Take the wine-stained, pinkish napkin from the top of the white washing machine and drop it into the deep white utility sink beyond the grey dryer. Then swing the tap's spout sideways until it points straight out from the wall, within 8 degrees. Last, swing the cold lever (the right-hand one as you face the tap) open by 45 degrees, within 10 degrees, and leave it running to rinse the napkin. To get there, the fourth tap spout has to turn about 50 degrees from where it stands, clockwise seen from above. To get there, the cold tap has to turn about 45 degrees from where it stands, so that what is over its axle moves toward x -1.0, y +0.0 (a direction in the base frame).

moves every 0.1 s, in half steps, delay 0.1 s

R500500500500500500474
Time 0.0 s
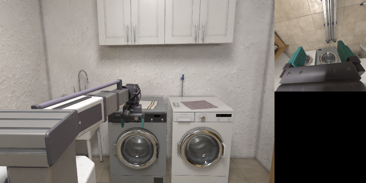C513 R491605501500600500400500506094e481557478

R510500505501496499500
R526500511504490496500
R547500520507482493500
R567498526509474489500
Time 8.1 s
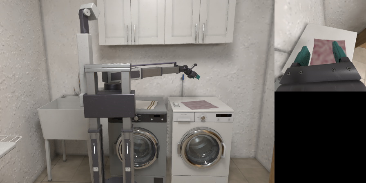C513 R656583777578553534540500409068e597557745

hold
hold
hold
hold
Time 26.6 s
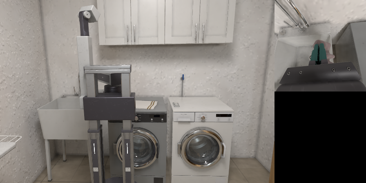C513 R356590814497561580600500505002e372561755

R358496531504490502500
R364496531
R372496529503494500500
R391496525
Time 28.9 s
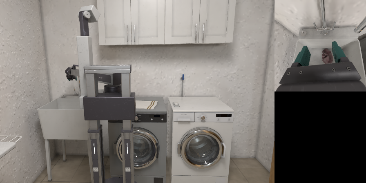C513 R312589824491558581599500511066e334561766

R530502497499496499500
R550504496497494497500
R567506494496490496500
R584508495496488496500
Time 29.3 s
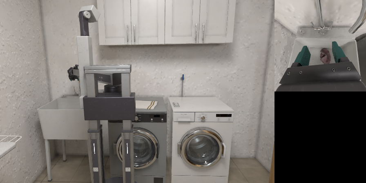C513 R320589823489559580599498515066e340561765

R594508497496488496500
R599508503495488494500
R594508512496486493500
R583508536495486494500
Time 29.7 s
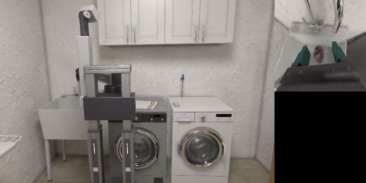C513 R339591823484562577597495524066e359561765

R565508560496490496500
R530506578497494497500
R498504585
R485502576
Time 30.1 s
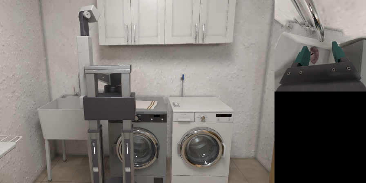C513 R349592838480565574595493531066e371561780

R488500559
R491498541
R491498529
R493500517
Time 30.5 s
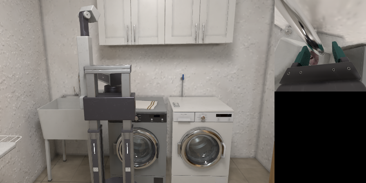C513 R347592848481564574595493531066e369561789

hold
R500498500
R500498500500500500497
R500500500
hold
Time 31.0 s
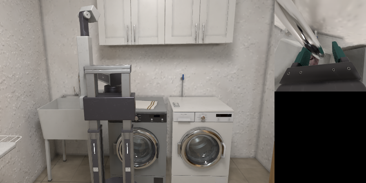C513 R347592849481564574595493531066e368561791

hold
R500500500500500500497
hold
R500500500500500500497
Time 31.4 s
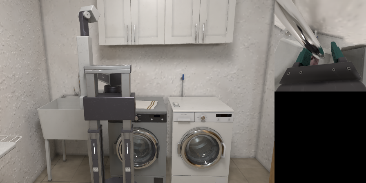C513 R347592849481564574595493531060e368561791

hold
R500500500500500500497
hold
R500500500500500500497
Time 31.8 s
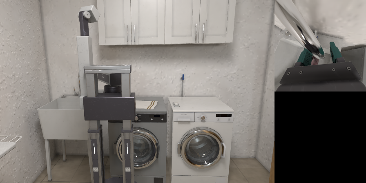C513 R347592849481564574595493531054e368561791

hold
R500500500500500500497
hold
R500500500500500500497
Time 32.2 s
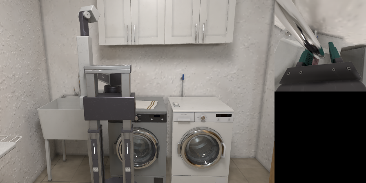C513 R347592849481564574595493531048e368561791

hold
R500500500500500500497
hold
R500500500500500500497
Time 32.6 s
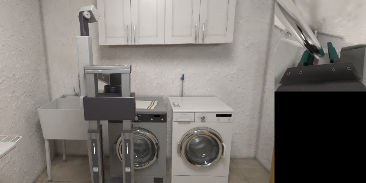C513 R347592849481564574595493531042e368561791

hold
R500500500500500500497
hold
R500500500500500500497
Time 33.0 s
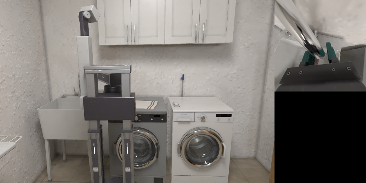C513 R347592849481564574595493531036e368561791

hold
R500500500500500500497
hold
R500500500500500500497
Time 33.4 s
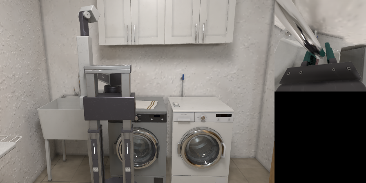C513 R347592849481564574595493531030e368561791

hold
R500500500500500500497
hold
R500500500500500500497
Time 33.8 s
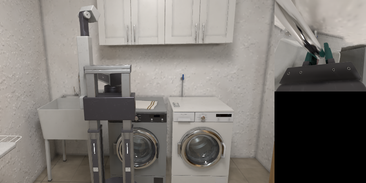C513 R347592849480564574595493531024e368561791

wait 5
R493500493
R484500485500504500500
R472500474500508500500
R465500470500512500500
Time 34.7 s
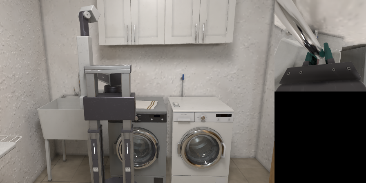C513 R345592848481564574595494530024e367561790

R456500466499514501500
R452500468499514501500
R449500470499512501500
R448500475499512501500
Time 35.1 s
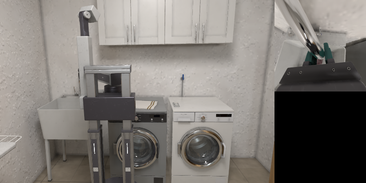C513 R336592840488564576598496519023e354561782

R446500479499514501500
R446500484500514503500
R444500486500514503500
R445500490500514503500
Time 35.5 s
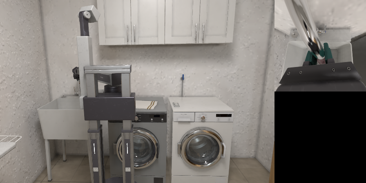C513 R326592836494564576599498510023e344561779

R445500493500512503500
R448500496500512503500
R462500499500510503500
R472500501500506503500
